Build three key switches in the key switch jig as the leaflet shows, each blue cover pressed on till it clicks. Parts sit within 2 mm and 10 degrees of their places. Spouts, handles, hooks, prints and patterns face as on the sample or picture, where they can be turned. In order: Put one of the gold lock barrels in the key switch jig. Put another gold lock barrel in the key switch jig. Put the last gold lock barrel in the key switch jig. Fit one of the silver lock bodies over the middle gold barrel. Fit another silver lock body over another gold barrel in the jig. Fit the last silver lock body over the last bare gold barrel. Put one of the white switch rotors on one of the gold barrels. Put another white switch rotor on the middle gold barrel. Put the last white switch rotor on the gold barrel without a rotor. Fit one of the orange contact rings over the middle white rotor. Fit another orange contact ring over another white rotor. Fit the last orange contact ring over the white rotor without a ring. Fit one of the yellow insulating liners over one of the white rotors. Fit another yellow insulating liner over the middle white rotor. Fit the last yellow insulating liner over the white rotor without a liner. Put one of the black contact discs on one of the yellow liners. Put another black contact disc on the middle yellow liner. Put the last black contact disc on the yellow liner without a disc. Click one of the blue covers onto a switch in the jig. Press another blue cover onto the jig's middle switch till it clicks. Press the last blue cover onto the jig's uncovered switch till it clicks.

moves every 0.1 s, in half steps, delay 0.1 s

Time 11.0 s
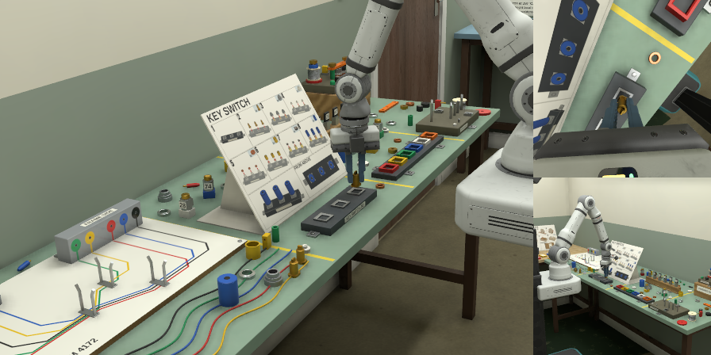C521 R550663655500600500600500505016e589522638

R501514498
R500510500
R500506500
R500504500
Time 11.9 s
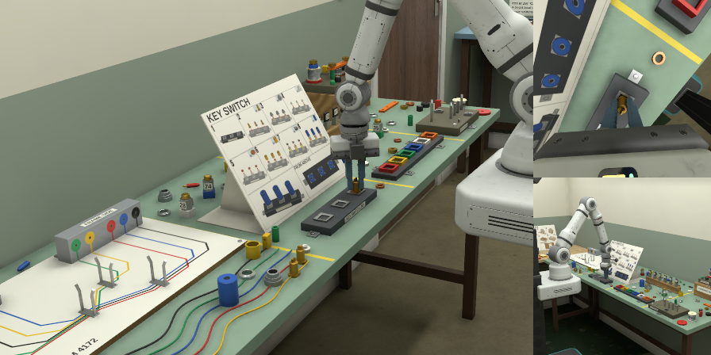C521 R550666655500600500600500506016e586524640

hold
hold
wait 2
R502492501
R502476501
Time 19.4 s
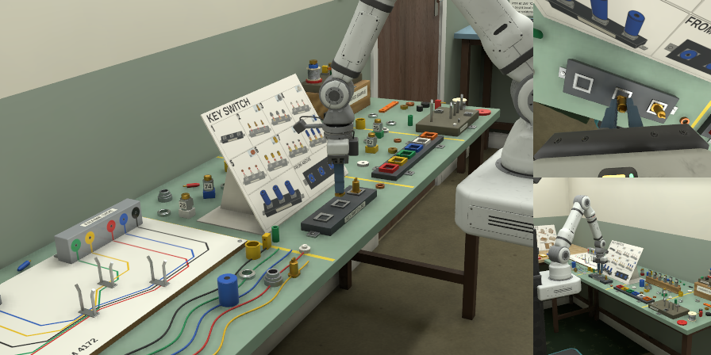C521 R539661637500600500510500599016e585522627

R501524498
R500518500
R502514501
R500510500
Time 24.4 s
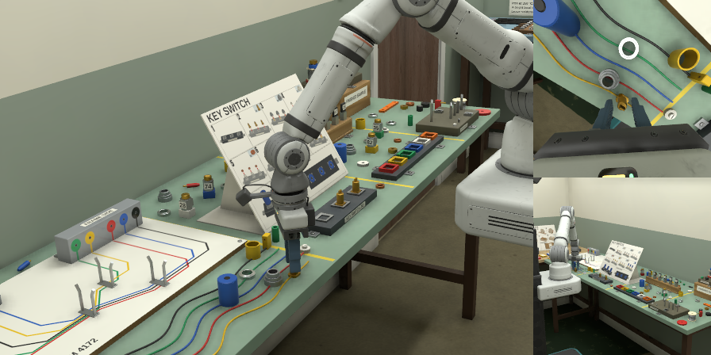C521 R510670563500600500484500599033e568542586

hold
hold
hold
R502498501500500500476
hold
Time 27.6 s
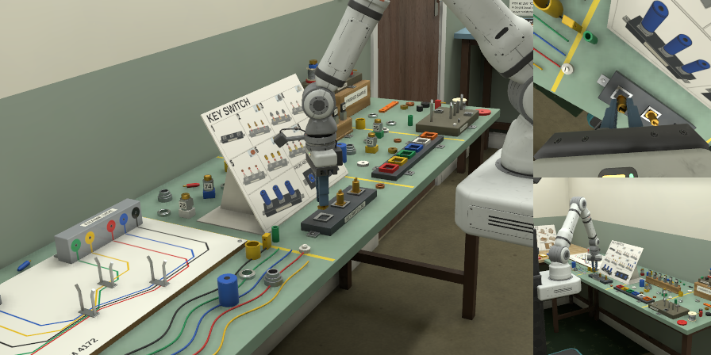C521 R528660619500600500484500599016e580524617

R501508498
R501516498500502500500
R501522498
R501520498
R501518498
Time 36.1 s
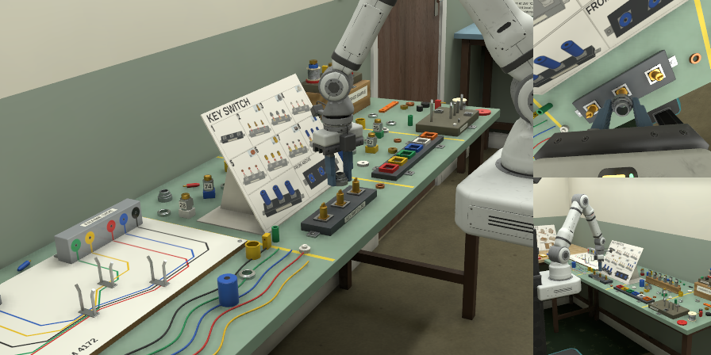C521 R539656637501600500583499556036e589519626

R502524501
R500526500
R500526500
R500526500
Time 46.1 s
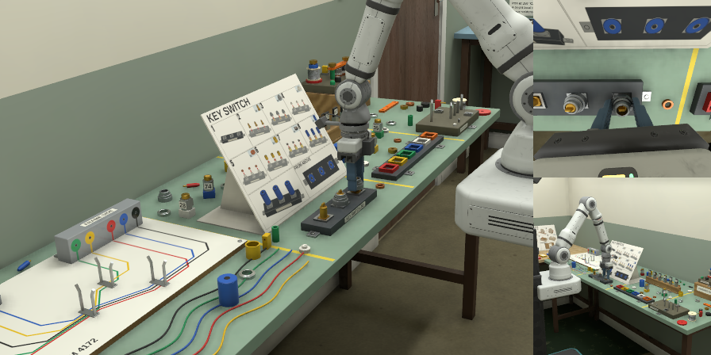C521 R550666655500600499544501590036e586524640

hold
hold
R501500498500500500512
hold
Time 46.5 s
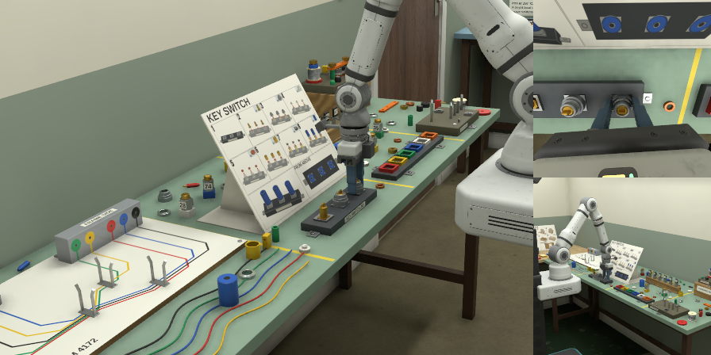C521 R550668655500600499544501590036e585525640

hold
hold
R500498500
R500484500
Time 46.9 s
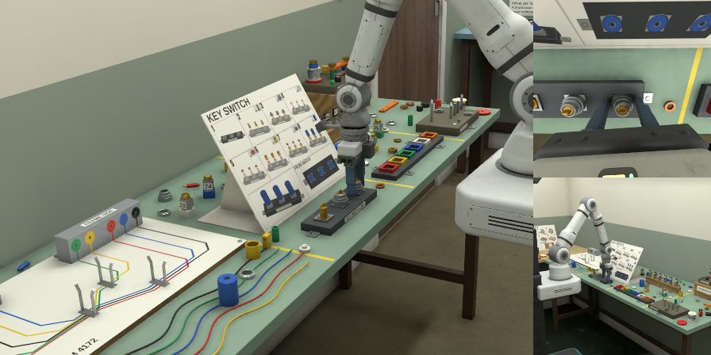C521 R550668655500600499544501590048e585525640

R499462502502500501500
R499426502
R500394500
R500370500
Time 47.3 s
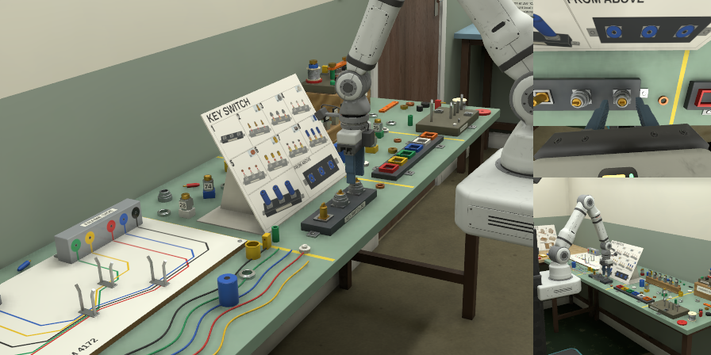C521 R550657655500600500544500590048e591520638

R500362500
R500372500
R500392500
R500424500
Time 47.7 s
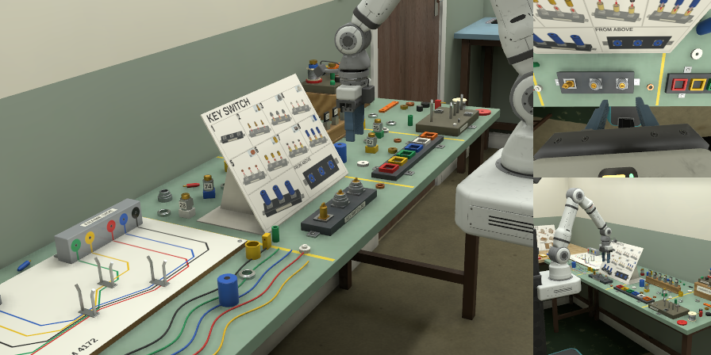C521 R550631655500600500544500590048e610509629

R497452501
R497478501
hold
hold
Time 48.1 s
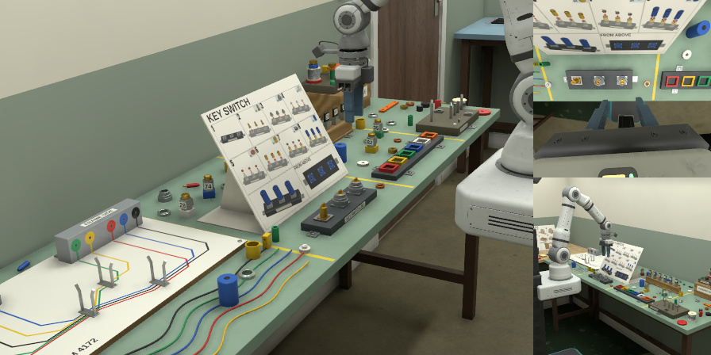C521 R550622655500600500544500590048e617506626

hold
R502496501
R502484501e500484500
R500466500e500466500
R500452500e500454500
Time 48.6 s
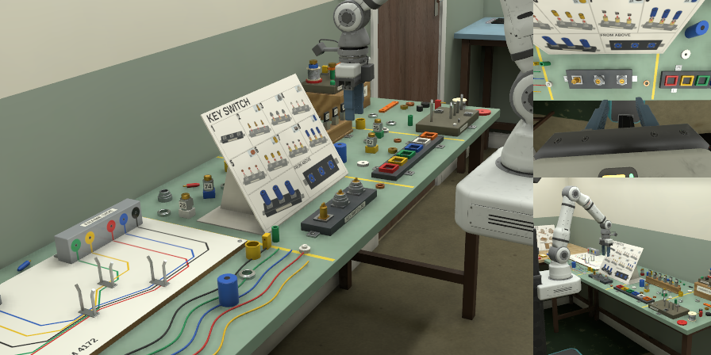C521 R550620655500600500544500590048e617506626

R501444498e505452498
R500446500e505452498
R500452500e503454499
R500458500e497456501
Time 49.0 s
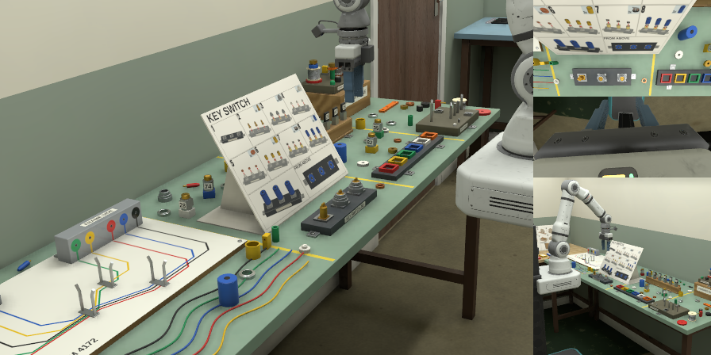C521 R550609655500600500544500590048e618496626

R500462500e497456503
R500470500e492460503
Re494478504
hold
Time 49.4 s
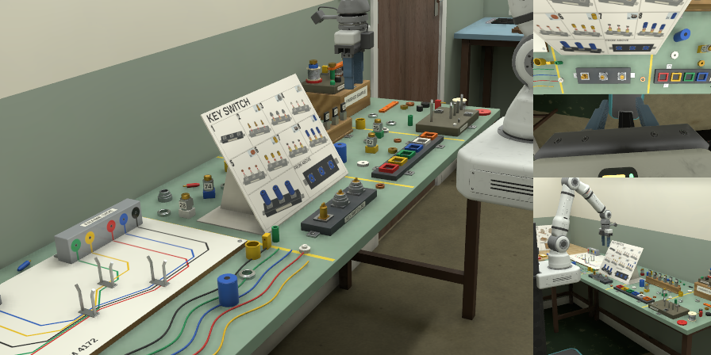C521 R550602655500600500544500590048e617487626

hold
hold
hold
hold
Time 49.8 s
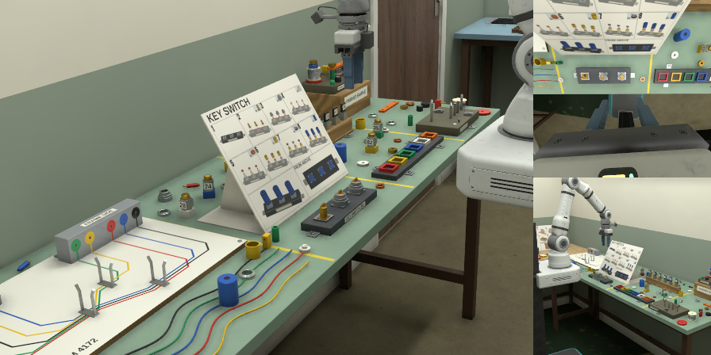C521 R550603655500600500544500590048e617487626

B502500499
B508500496
B516500492
B524500486
B531499479
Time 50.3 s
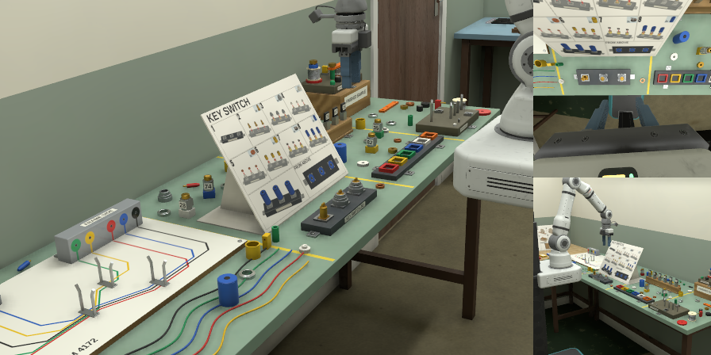C521 R548602657500600500544500590048e614486628

R499500502 B538499474
B544499470
B548498468
B551498465
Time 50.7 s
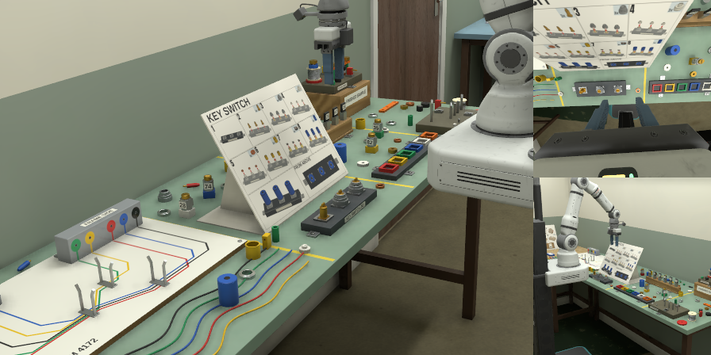C521 R538602670500600500548500588048e603486638

B552497464
B552496465
B550496467
B547496471
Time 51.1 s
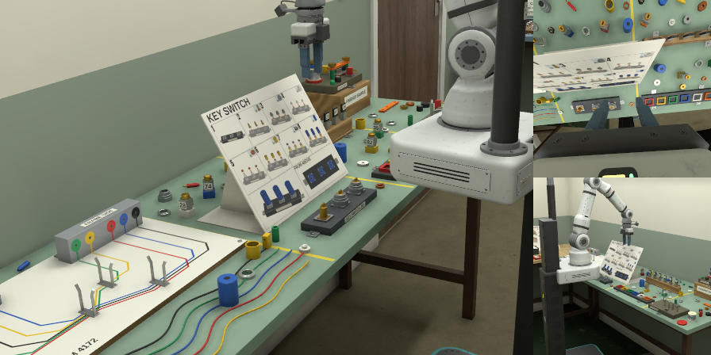C521 R526603691500600500555500584048e589486654

B542495476
B536495483
R501500498 B529494491
B521494501
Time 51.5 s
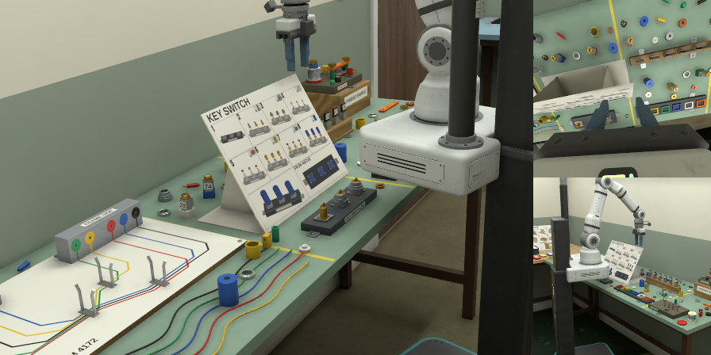C521 R519603712500600500562500578048e578486669

B513493506
hold
hold
hold
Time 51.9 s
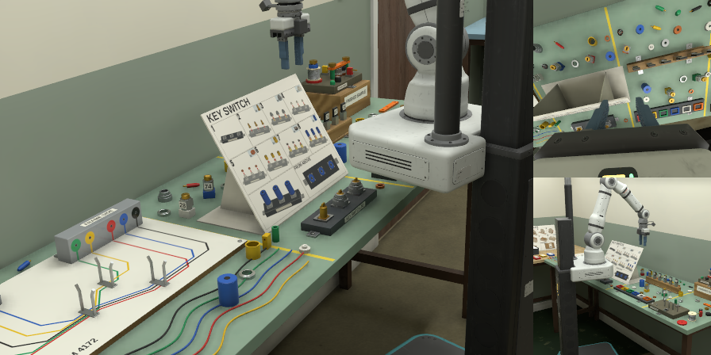C521 R516603717500600500563500578048e575487673

hold
hold
R486498492500500500503 B500500500
R470494483500498500500
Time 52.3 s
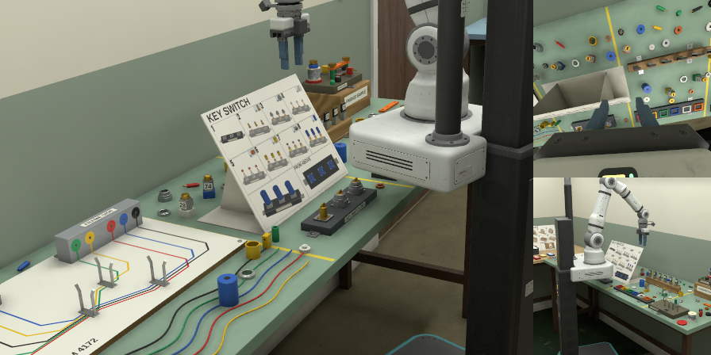C521 R516603716500600500563500578048e575487673

R440494467500496500500
R412502455500494500500
R392522447500494500500
R388542441500494500500
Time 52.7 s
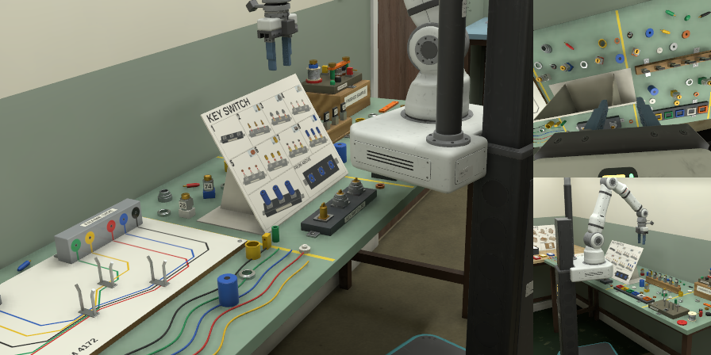C521 R505602710500600500561500579051e569488673

R391560440500494500500
R392570442499494502500
R393576445499494502500
R393578445499494502500
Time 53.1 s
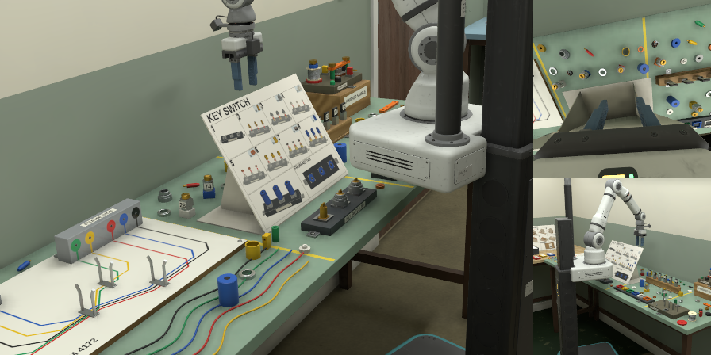C521 R483613698501600500557499582051e550496673

R394580443499494502500
R394580443499494502500
R397584446499492502500
R400588448
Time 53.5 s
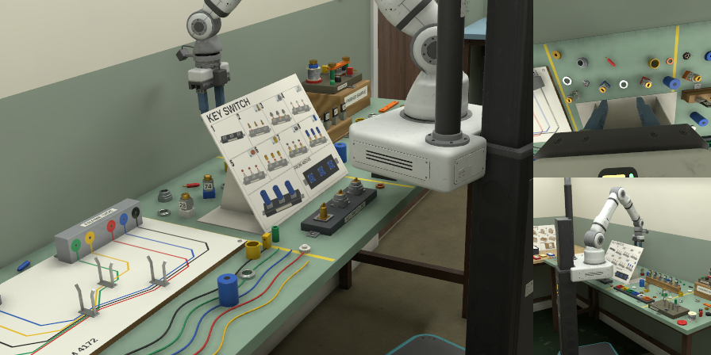C521 R461628687501600500554500584051e530510671

R402592449499494502500
R406590450499494502500
R418580457
R432566465501496503500
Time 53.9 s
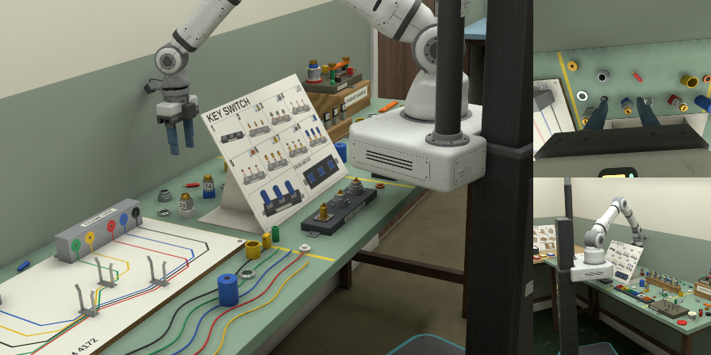C521 R442646677501600500550500587051e513530667

R451546478
R469528485
R487512495
R496504498
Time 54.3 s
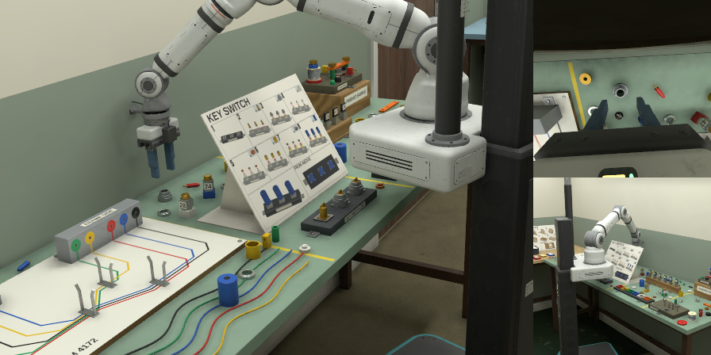C521 R431657671500600500548500588051e506544664

hold
hold
hold
hold
hold
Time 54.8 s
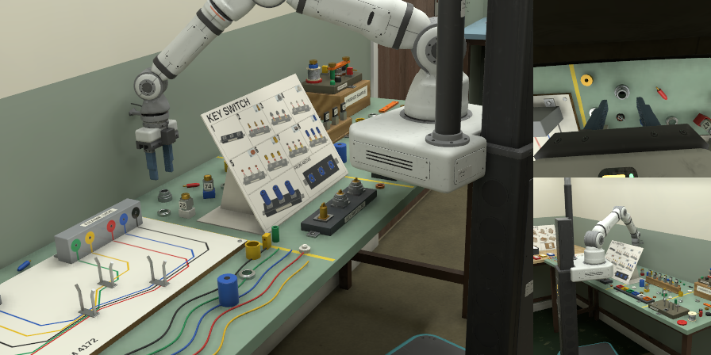C521 R430657671500600500548500587051e506544664

R499498502
hold
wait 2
R503514499
R503532499
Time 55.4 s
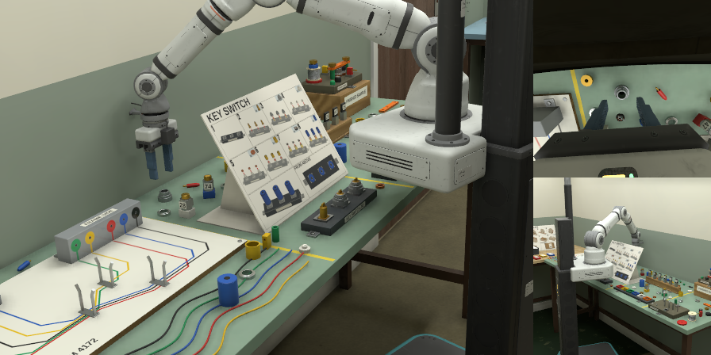C521 R430657671499600500548500587051e506544664

R503550499499498497500
R498556499
R500556500500500500500
R500548500
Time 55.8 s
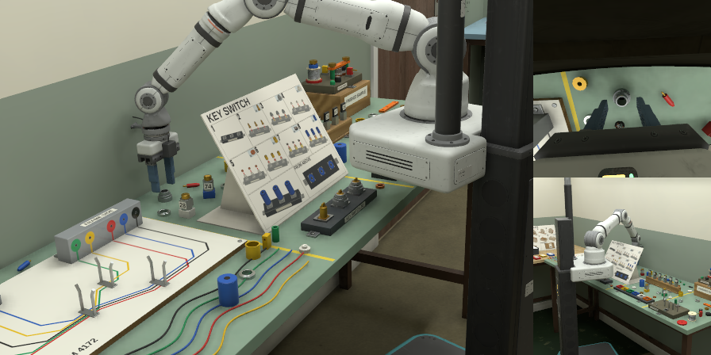C521 R430667671501600500548500588051e503550665

R501532498
R501520498
hold
R502502501
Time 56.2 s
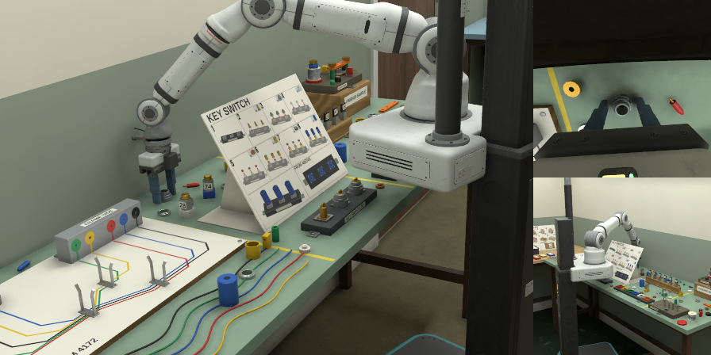C521 R430673671500600500548500588051e502555665

R502500501500500500477
hold
hold
R500498500
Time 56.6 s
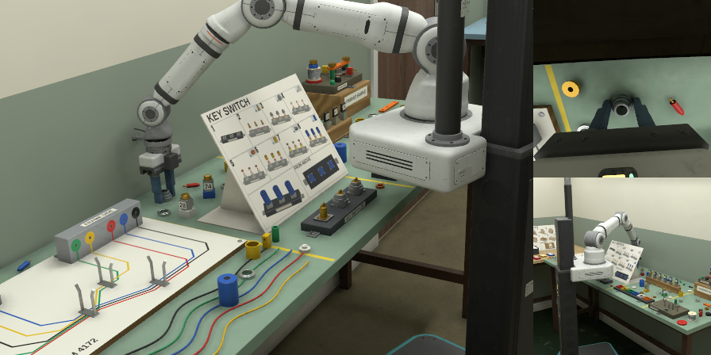C521 R431673671500600500548500588037e502556665

hold
hold
hold
R500498500500500500490
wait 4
R500484500
R500464500
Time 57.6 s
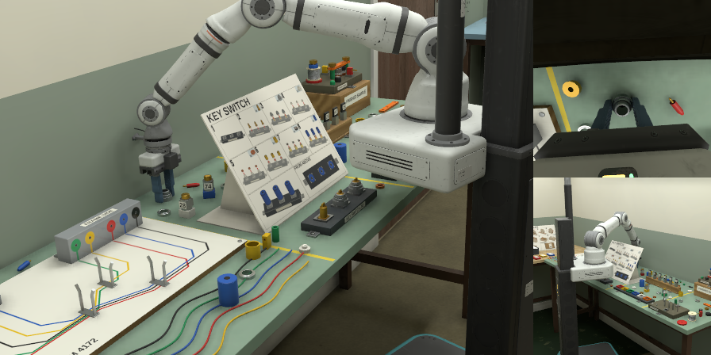C521 R431673671500600500548500588036e502555665

R500432500
R500410496
R492410482
R486428460
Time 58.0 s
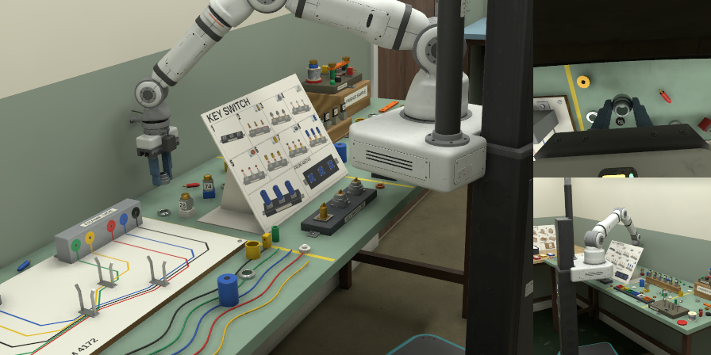C521 R430659670500600500548500588036e504547664

R479448424
R480460390
R493464370
R509464363500502500500
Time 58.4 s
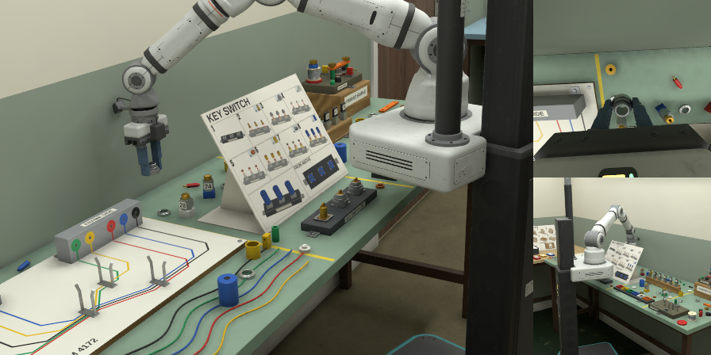C521 R427649654500600500548500588036e506542657

R529464367
R545464369
R564464377
R578464385
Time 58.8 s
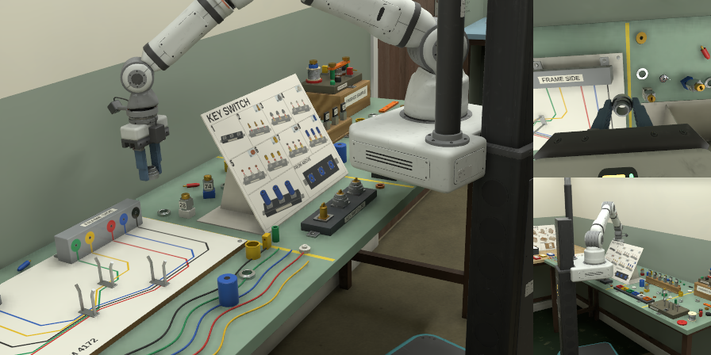C521 R433642627500600500549500587036e510536642

R593464400500502500500
R605464414
R617464432
R626470446
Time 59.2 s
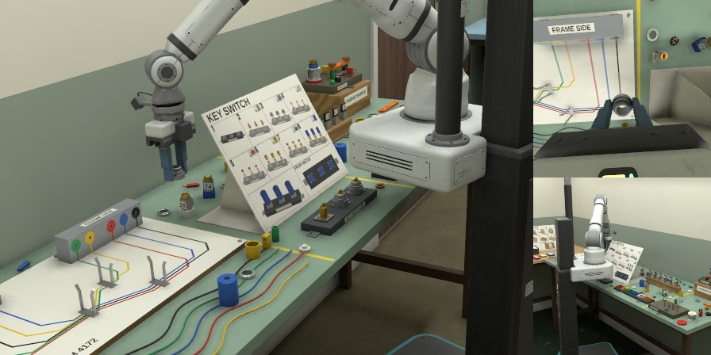C521 R453635607500600500550500587036e521523631

R631492465
R634516484
R633536503501502498500
R634542516
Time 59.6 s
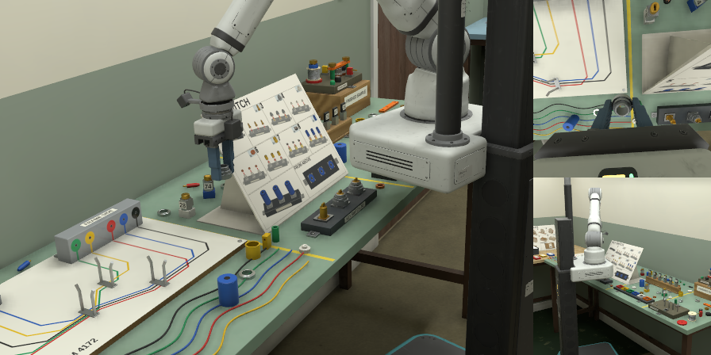C521 R479635601500600500550500587036e535509628

R633544529
R631544539
R625544549498502499500
R618544555
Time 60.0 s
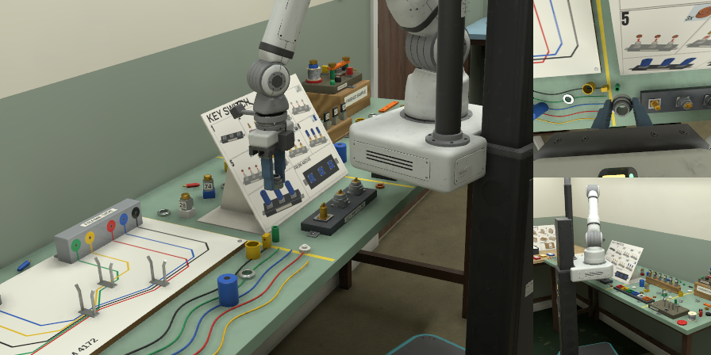C521 R506644607500600500550500586036e543504627

R603538554
R586532549
R559522535
R537514522
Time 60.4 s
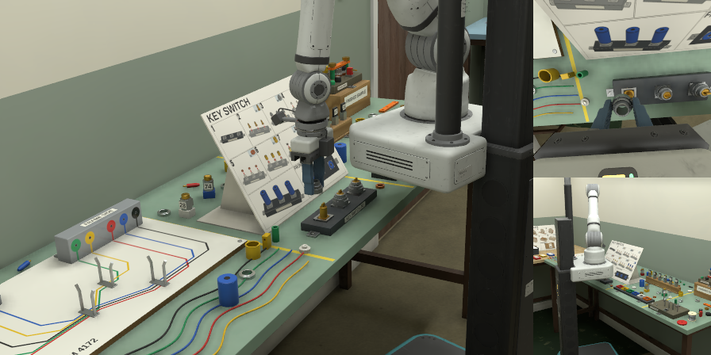C521 R525652617500600499551501586036e544503627

R515506511
hold
hold
hold
hold
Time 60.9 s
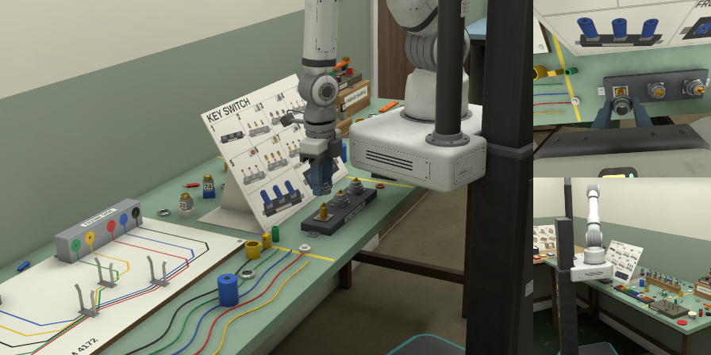C521 R528653619500600500551500586036e543503627

hold
R499498497
hold
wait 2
R501508498501500498500
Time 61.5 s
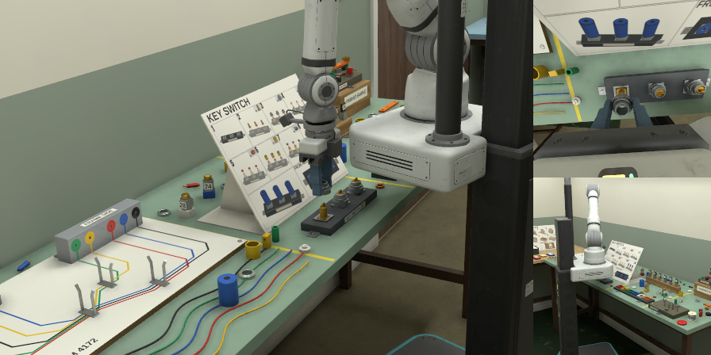C521 R528653619500600500551500586036e543503627

R502518496
R502526496
R501528498
R500528500
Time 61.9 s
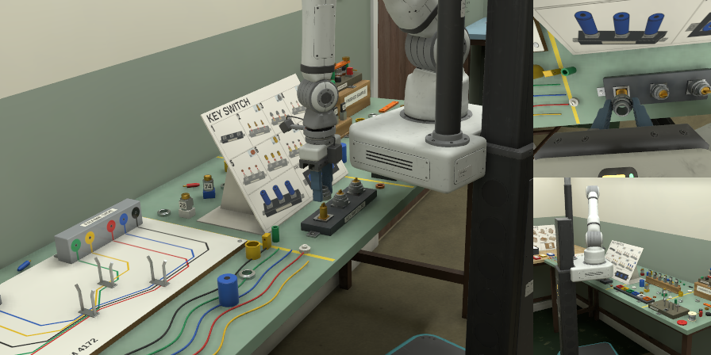C521 R528657618501600500551499586036e541506625

R500526500
R499526502
R500524500500500500500
R500524500
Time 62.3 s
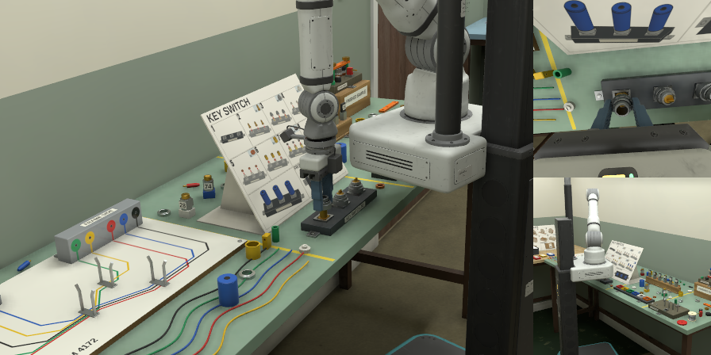C521 R528663618501600500551499586036e536511623

R501524498
R502522501
R500514500
hold
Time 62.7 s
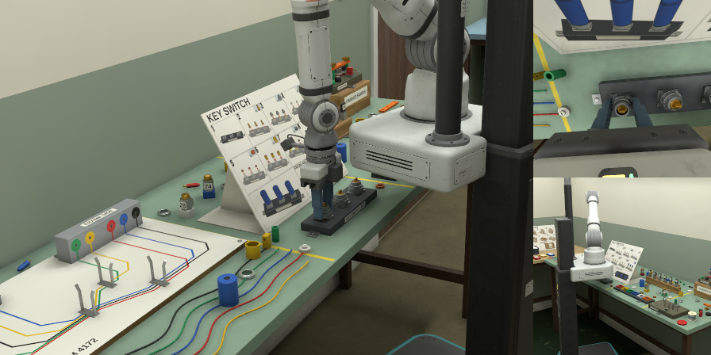C521 R528667618501600501551499586036e532516620

R500500500
hold
hold
R500500500498500499512
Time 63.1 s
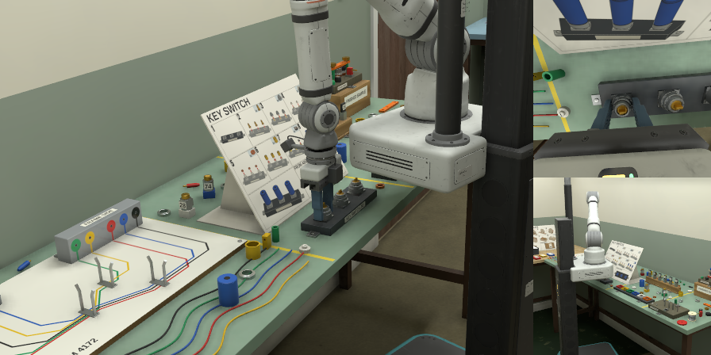C521 R528668618501600500551499586036e532516620

hold
hold
hold
hold
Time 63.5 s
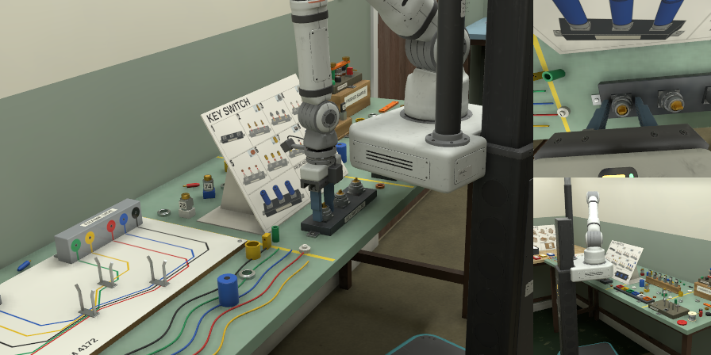C521 R528668618501600500551500586048e531516620

R500492500500500500500
R500478500
R500460500
R502444501
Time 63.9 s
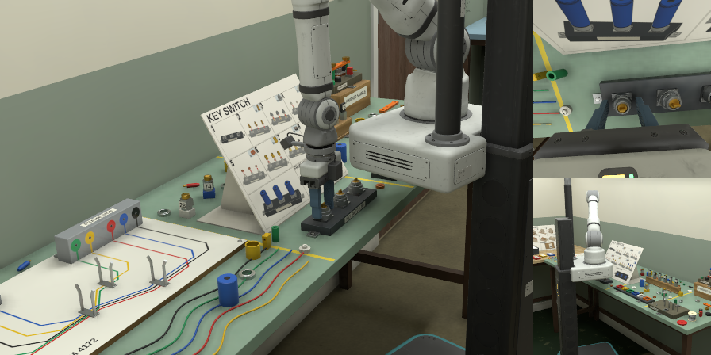C521 R528665618501600500551500586048e533515621

R500446500500500500500
R500460500
R500480500
R500492500500500500500
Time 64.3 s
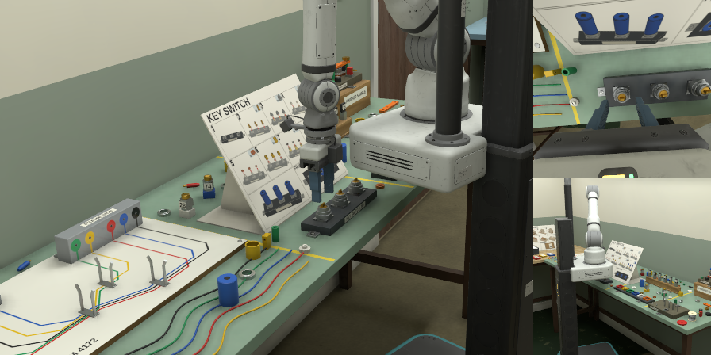C521 R528656618500600500551500586048e541506625

hold
hold
hold
B497500500
B489500501
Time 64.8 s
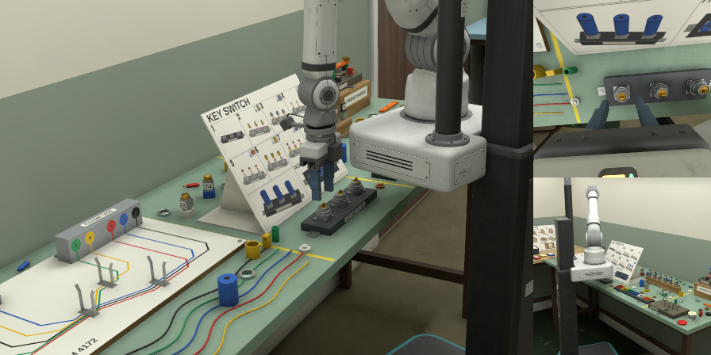C521 R528655618500600500551500586048e542505626

B479500503
B469500505
B461500508
B455499511
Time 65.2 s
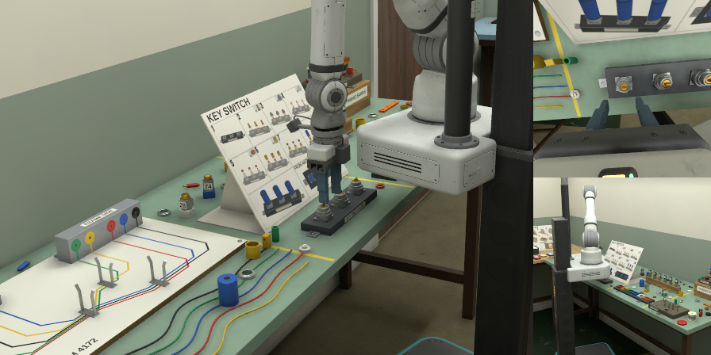C521 R533655613500600500551500586048e547505620

B451499514
B448499514
B448499513
B451499512
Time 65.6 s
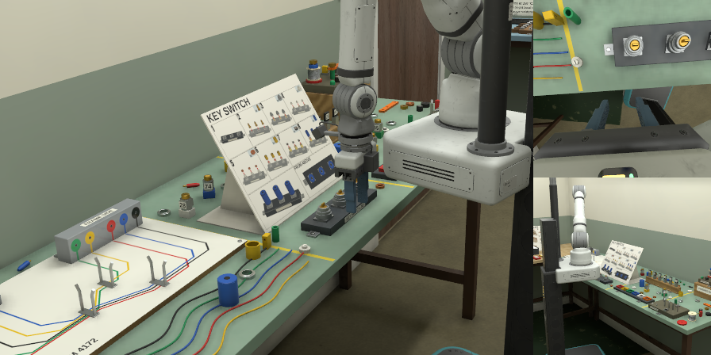C521 R547655597500600500550500587048e561505605

B457499511
B463498509
B471498507
B481498503
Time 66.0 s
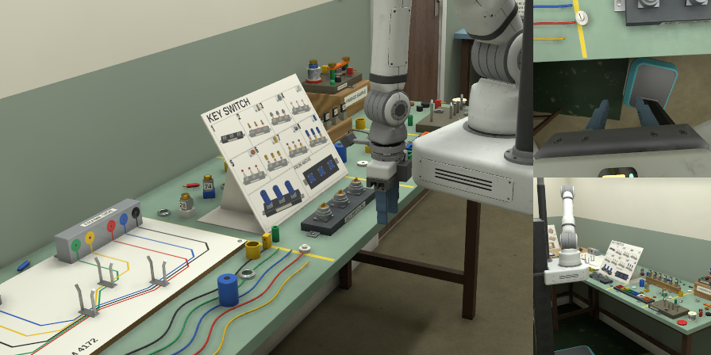C521 R560655582500600500547500588048e573505590

B491498500
hold
hold
hold
